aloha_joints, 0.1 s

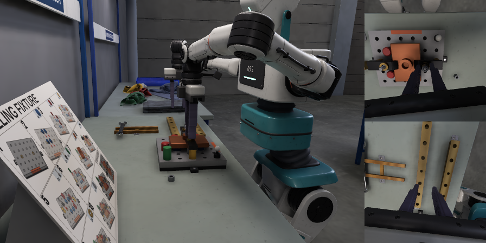R joints 97 71 -79 124 -78 103 -32, 352 -304 127, 0 0 -100, -100 7 0, 39. L joints 113 26 -102 112 -72 81 87, 376 69 102, 0 0 -100, -8 100 0, 26. Torso joints 331. Base. Camera 575 950 372, -18 -95 -25, -98 19 2
[1.970, 0.457, -1.789, 1.955, -1.249, 1.411, 1.512, 0.21, 1.688, 1.246, -1.373, 2.167, -1.365, 1.804, -0.554, 0.31, 0.331, 0.000, 0.000, 0.000]

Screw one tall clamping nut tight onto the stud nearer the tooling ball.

[2.008, 0.450, -1.829, 1.955, -1.222, 1.378, 1.992, 0.21, 1.688, 1.245, -1.372, 2.167, -1.365, 1.805, -0.554, 0.31, 0.331, 0.000, 0.000, 0.000]
